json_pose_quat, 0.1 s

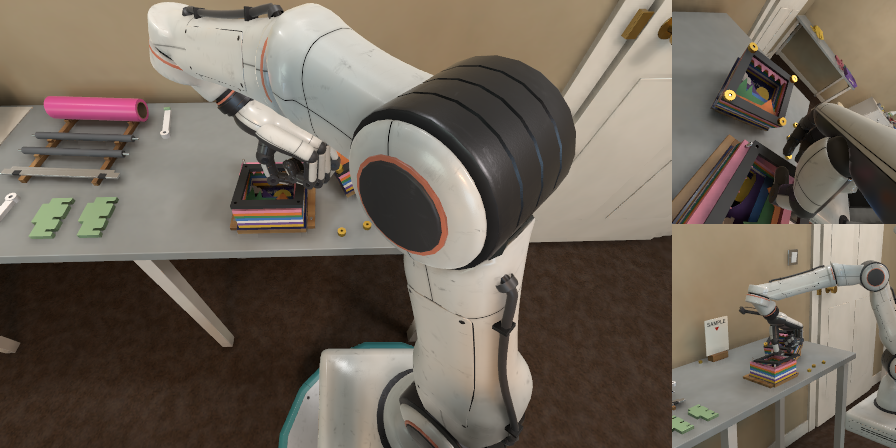R 441 224 860, -16 0 -99, 2 -100 0, 9, tips 24 45 154, 25 90 157, 9 61 105, -14 57 94, -30 55 85. Base. Head 0 54. Camera 14 157 1329, 58 0 -81, 0 -100 0
{"arm": {"position": [0.441, 0.224, 0.860], "rotation": [0.001, -0.997, -0.010, 0.082], "gripper": 0.009, "thumb": [0.024, 0.045, 0.154], "index": [0.025, 0.090, 0.157], "middle": [0.009, 0.061, 0.105], "ring": [-0.014, 0.057, 0.094], "little": [-0.030, 0.055, 0.085]}, "base": [0.000, 0.000, 0.000], "head": [-0.001, 0.949]}

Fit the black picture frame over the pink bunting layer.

{"arm": {"position": [0.441, 0.224, 0.856], "rotation": [0.001, -0.997, -0.010, 0.081], "index": [0.024, 0.089, 0.156], "middle": [0.009, 0.062, 0.105], "ring": [-0.015, 0.057, 0.094], "little": [-0.030, 0.055, 0.084]}}
